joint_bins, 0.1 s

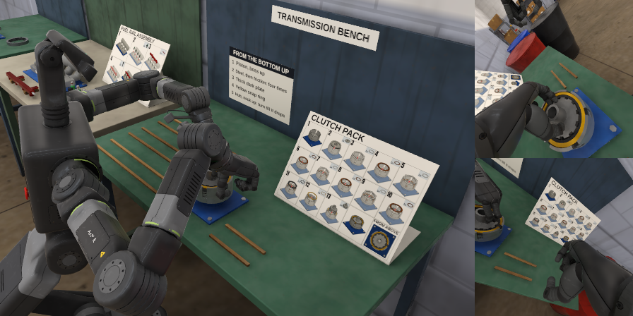R joints 125 85 -83 124 -86 86 -149, 378 -344 1089, 0 1 -100, 99 17 0, 20, tips 17 22 107, 17 71 108, 6 44 74, -10 41 66, -21 39 60. L joints 95 22 -79 102 92 -63 -1, 422 -71 974, 0 -1 -100, -15 99 -1, 44, tips 15 -17 124, 24 -77 126, 7 -77 125, -10 -41 66, -22 -39 59. Torso joints 235. Base. Camera 25 -1057 1713, 37 75 -55, 90 -43 2

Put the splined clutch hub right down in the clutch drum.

128 128 128 128 128 128 128 54 128 128 128 128 128 128 128 128 128 128 128 128 128 128 128 128 128 128 127 129 128 126 118 128 128 128 128 128 128 128 128 128 128 128 128 128 128 128 128 128 128 128
